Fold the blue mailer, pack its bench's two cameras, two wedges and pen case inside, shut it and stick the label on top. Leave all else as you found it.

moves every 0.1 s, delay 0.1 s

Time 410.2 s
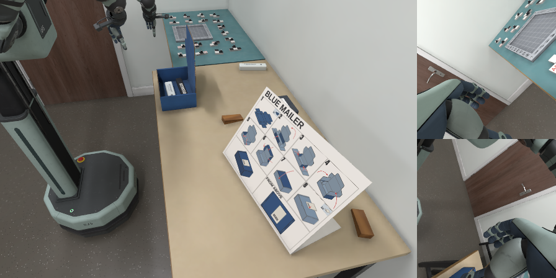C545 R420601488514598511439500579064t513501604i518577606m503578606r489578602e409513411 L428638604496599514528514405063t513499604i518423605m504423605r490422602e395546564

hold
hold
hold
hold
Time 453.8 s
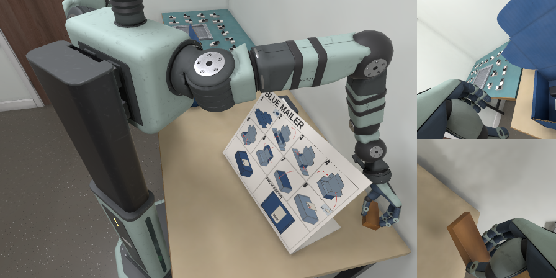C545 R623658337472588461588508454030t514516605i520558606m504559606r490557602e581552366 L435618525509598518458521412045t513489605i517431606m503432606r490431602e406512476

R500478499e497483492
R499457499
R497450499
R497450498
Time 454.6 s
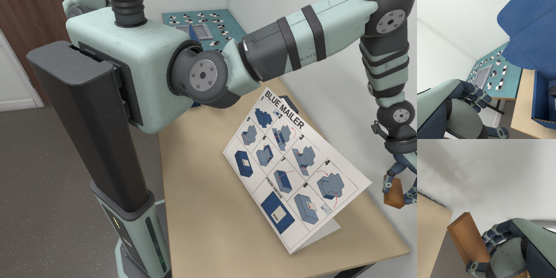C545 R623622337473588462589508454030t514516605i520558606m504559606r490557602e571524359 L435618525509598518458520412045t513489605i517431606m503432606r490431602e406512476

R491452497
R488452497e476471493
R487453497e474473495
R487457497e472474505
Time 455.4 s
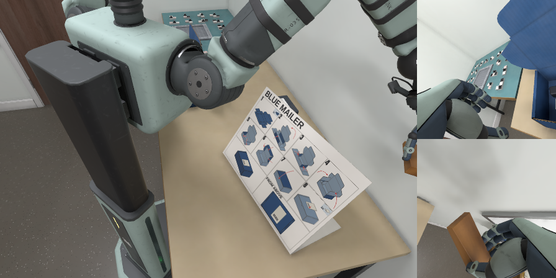C545 R616594336473588461589507455030t514516605i520558606m504559606r490557602e554506358 L435618525509598518458520412045t513489605i517431606m503432606r490431602e406512476

hold
hold
R498499499
R498499499
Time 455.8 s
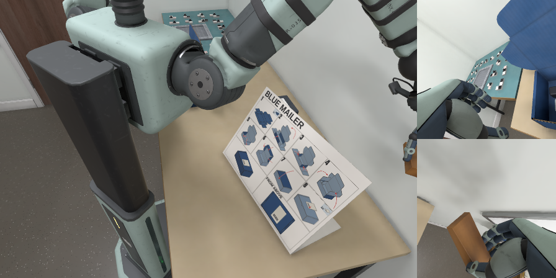C545 R617595335472588461589508454030t514516605i520558606m504559606r490557602e554506358 L435618525509598518458521412045t513489605i517431606m503432606r490431602e406512476

hold
hold
hold
B500503500
B500509499
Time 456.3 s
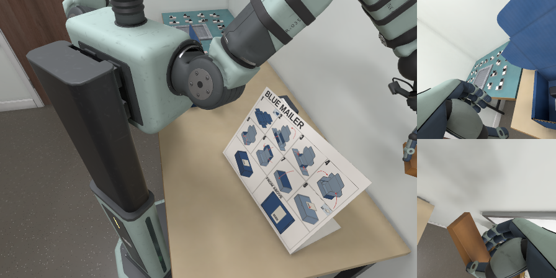C545 R616595335472588461589508454030t514516605i520558606m504559606r490557602e554506358 L435618525509598519458521412045t513489605i517431606m503432606r490431602e406512476

B500516498
B500523497
Rm500485494r501493498 B500529497
B501535496
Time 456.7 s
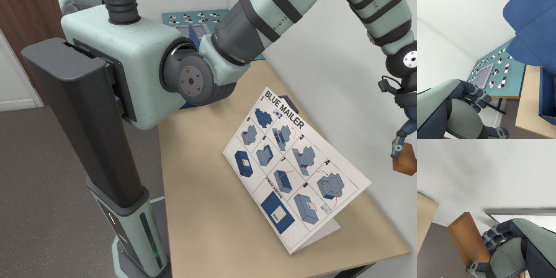C545 R610595339472588461588508454030t514516605i520558606m504559606r490557602e549506362 L430618530509598519457521412045t513489605i517431606m503432606r490431602e402512480

B501541495
B500546494
B500550494
B501554494
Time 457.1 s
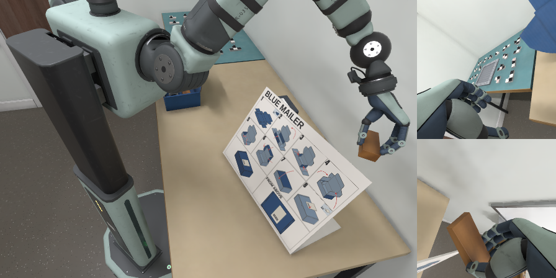C545 R595595348471588462588508452030t514516605i520558606m504559606r490557602e535506371 L418618542509598518456520413045t513489605i517431606m503432606r490431602e389512492

B501558494
B501561493
B501564492
B501566492
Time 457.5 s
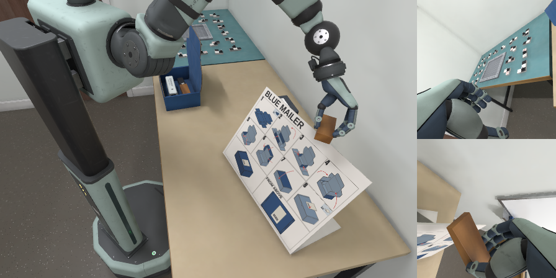C545 R574595362471588462587508451030t514516605i520558606m504559606r490557602e515506385 L400618559510598518454521413045t513489605i517431606m503432606r490431602e372512509

B501567492
B501567492
B501567492
B501567493
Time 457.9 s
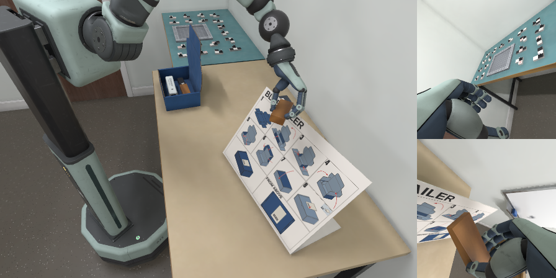C545 R550595378470588463585508448030t514516605i520558606m504559606r490557602e492506402 L382618579510598518452520415045t513489605i517431606m503432606r490431602e352512529

B500565493
B500563493
B501561493
B501557493
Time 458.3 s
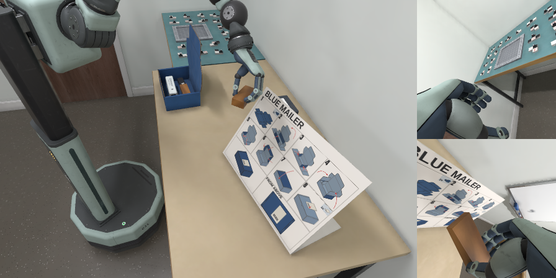C545 R527594394469588464584507447030t514516605i520558606m504559606r490557602e470506420 L363618599511598517450520416045t513489605i517431606m503432606r490431602e333512550

B501553493
B501549494
B501545495
B500539496
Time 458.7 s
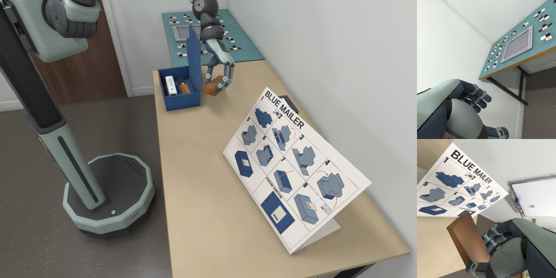C545 R509594407468588464583507445030t514516605i520558606m504559606r490557602e452506434 L350618615511598517449520417045t513489605i517431606m503432606r490431602e318512567

B500533496
Rt502538484i497477491m500485493 B500527497
B500521498
B500514498
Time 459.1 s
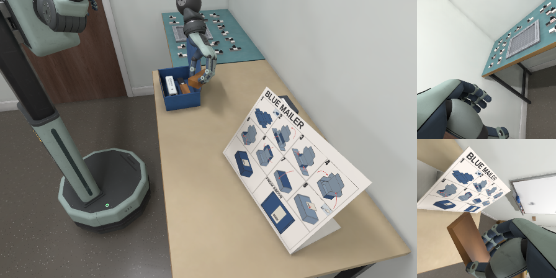C545 R498594415468588464583507444030t514516605i519558606m504559606r490556602e441506444 L341618625511598517448520417045t513489605i517431606m503432606r490431602e308512578

B500508499
hold
hold
hold
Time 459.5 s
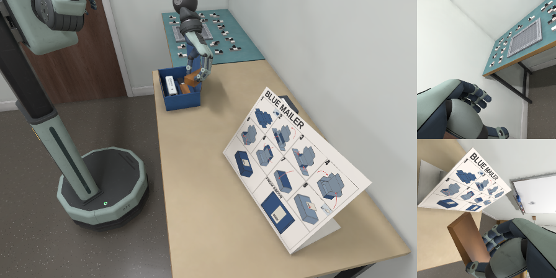C545 R497594416468588465582507444030t514516605i518558605m503558605r490556602e438506446 L340618627511598517447520417045t513489605i517431606m503432606r490431602e305512581

hold
hold
hold
R491507519500495500500e497496516
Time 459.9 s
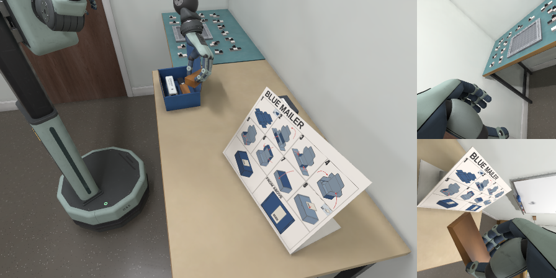C545 R497595416468588465582508444030t514516605i518558605m503558605r490556602e438506446 L340618626511598517448521417045t513489605i517431606m503432606r490431602e305512581

R483517538500489499500e495494525
R480520545499488499500
R480519545500488499500
R481519544500488500500
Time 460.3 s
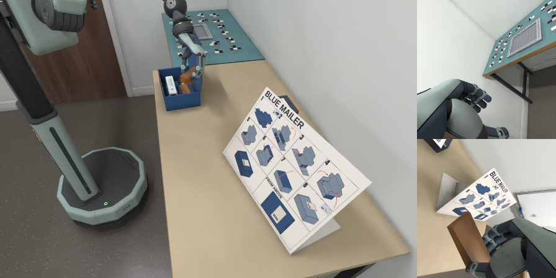C545 R490602432474588460590506457030t514516605i518558605m503558605r490556602e436504454 L340618627511598517448520417045t513489605i517431606m503432606r490431602e305512581

R481520543500488500500
R481520543500487499500
R481519543500487499500
R481519544500488500500
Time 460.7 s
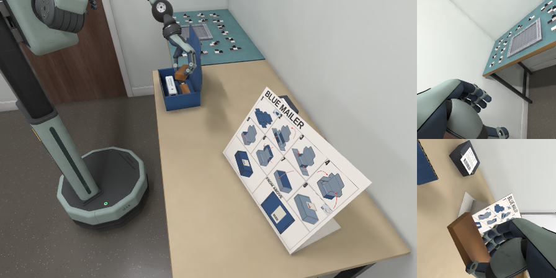C545 R482610452484588456597505475030t514516605i518558605m503558605r490556602e436505466 L340618626511598517448520417045t513489605i517431606m503432606r490431602e305512581

R482520544500487500500
R484520544500487499500
R486520545500488499500
R489520545500489499500
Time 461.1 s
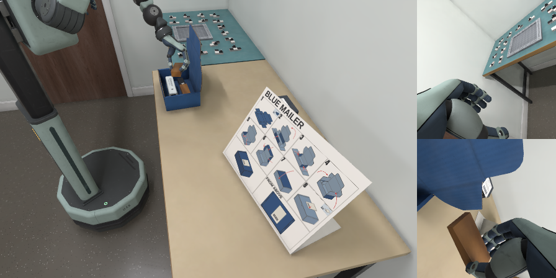C545 R475619472493588453600504494030t514516605i518558605m503558605r490556602e435510483 L340618627511598517448520417045t513489605i517431606m503432606r490431602e305512581

R491521546501491499500
R493521546501492500500
R495521546501491500500
R496521546501490499500e498525524
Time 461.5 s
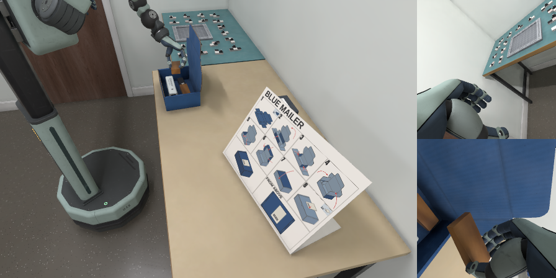C545 R471628492501588453600504508030t514516605i518558605m503558605r490556602e432519499 L340618627511598517448520417045t513489605i517431606m503432606r490431602e305512581

R496521545500490499500e499527522
R497522545500490499500
R498524543501489499500
R502531535501492499500
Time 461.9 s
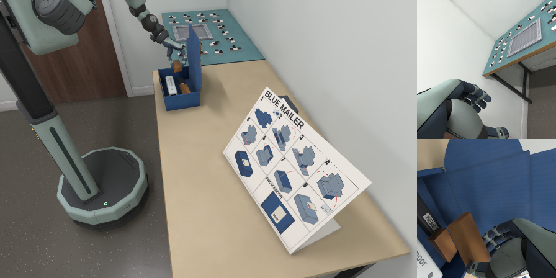C545 R470638513509588453597502523030t514516605i518558605m503558605r490556602e430530510 L340618627511598517448520417045t513489605i517431606m503432606r490431602e305512581

R506535524e506540514
R505523511t500539484i498478492m501486494
R503508501
hold
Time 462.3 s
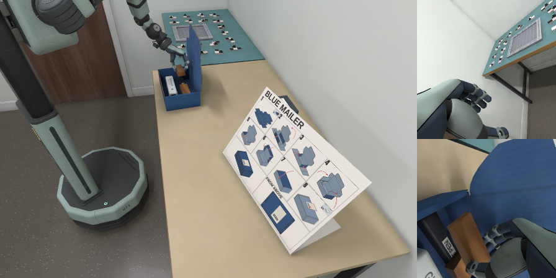C545 R472650522512588454596501527030t514516605i517558605m504558605r490556602e430544516 L340618627511598517448520417045t513489605i517431606m503432606r490431602e305511581

hold
Ri501479492
hold
R501499499
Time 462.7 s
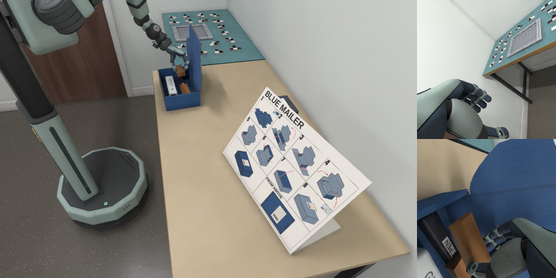C545 R472650522512588454596501528030t513516605i516558605m504558605r490556602e430544516 L339618627511598517448521417045t513489605i517431606m503432606r490431602e305511581

R502499499
hold
hold
hold
R500510498500501500500
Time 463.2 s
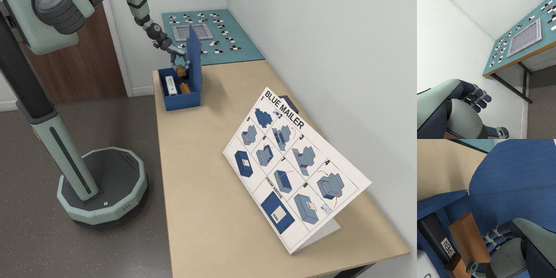C545 R472650522512588454596501528030t513516605i516558605m504558605r490556602e430544516 L340618627511598517448520417045t513489605i517431606m503432606r490431602e305511581

R501520499
R502524499500501500500
R501523499501502500500
R500523499
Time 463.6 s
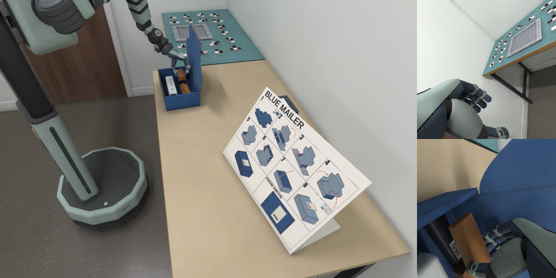C545 R473657522511588454597501526030t513516605i516558605m504558605r490556602e431551517 L340618627511598517448520417045t513489605i517431606m503432606r490431602e305511581

R500521499500500500500t500530490i500484495m500489496r500496499
R500513499t500511498i500494499m500496499r500499500
Rt500499500i500501500m500501500r500501500
hold
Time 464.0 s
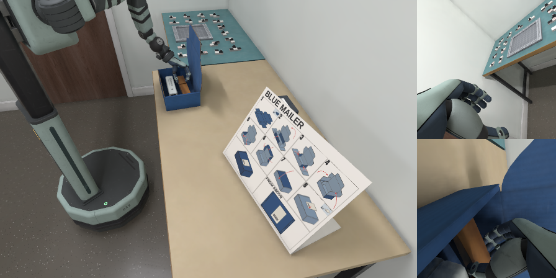C545 R473665522510588454597502525031t513515605i516558605m504558605r490556602e431559518 L340618627511598517448520417045t513489605i517431606m503432606r490431602e305511581

Ri500501500m500501500r500502500
R500500498t500500499i500501500m500501500r500502500
Rt500498500i500503500m500503500r500504500
Rt500495500i500507500m500507500r500508500
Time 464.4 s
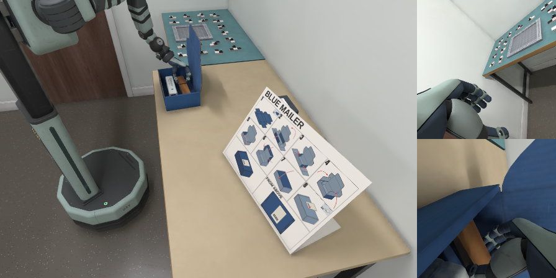C545 R473665522510588454597502525035t513513605i516560606m504560606r490557602e431559518 L340618627511598517448520417045t513489605i517431606m503432606r490431602e305511581

Rt500496500i501506500r500508500
Rt500499500i501503500m500503500
R500496499t500502500
R500481498
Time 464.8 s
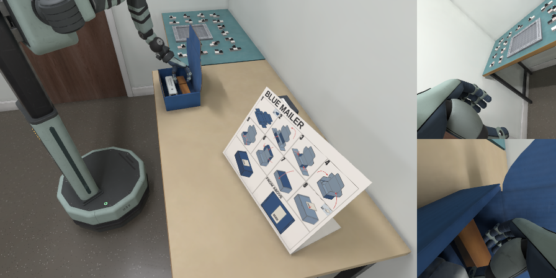C545 R473665522510588454597502525044t513510604i517566606m504566606r490566602e431559518 L339618627511598517448520417045t513489605i517431606m503432606r490431602e305511581

R499466496501500500500t500502500m499501499r499501500
R496459491505500500500
R494459484509500499500
R493461480511499499500
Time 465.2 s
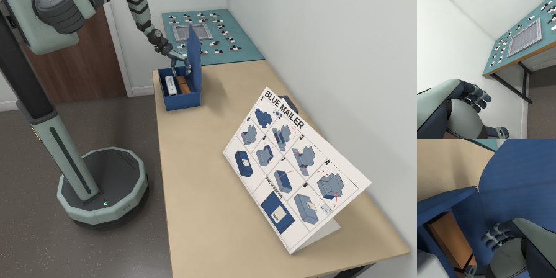C545 R472653521511590457597500525042t513512605i517566606m503566605r489567602e432546516 L340618627511598517448520417045t513489605i517431606m503432606r490431602e305511581

R494465480511499499500
R496479488508499499500
R498493496503500500500
hold
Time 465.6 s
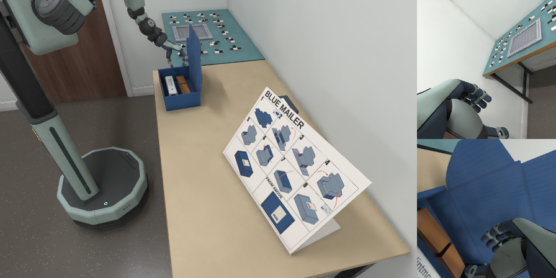C545 R469639514513595472596495527042t513512605i517566606m503567605r489567602e433530507 L339618626511598517448521417045t513489605i517431606m503432606r490431602e305511581

hold
B500500499
R500500497 B500500493
B499501481
